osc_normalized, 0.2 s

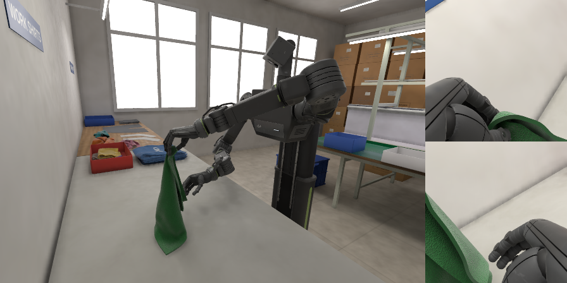R 541 16 115, 68 56 -47, 63 -77 0, 30, tips 13 18 104, 17 60 105, 3 61 105, -11 61 102, -23 63 92. L 630 72 311, 39 -21 -90, -79 42 -44, 0, tips 15 -35 103, 16 -49 106, 3 -44 104, -11 -41 102, -23 -42 92. Base. Camera 842 714 514, -49 -84 -24, -87 49 3

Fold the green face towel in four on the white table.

[0.050, 0.032, -0.017, 0.000, 0.000, -0.053, 0.22, 0.000, 0.000, 0.000, 0.000, 0.000, 0.000, 0.000, 0.010, 0.000, 0.000, 0.000, 0.000, 0.000, 0.000, 0.000, 0.000, 0.000, 0.000, 0.000, 0.000, 0.000, 1.00, 0.000, 0.000, 0.000, 0.000, 0.000, 0.000, 0.000, 0.000, 0.000, 0.000, 0.000, 0.000, 0.000, 0.000, 0.000, 0.000, 0.000, 0.000]
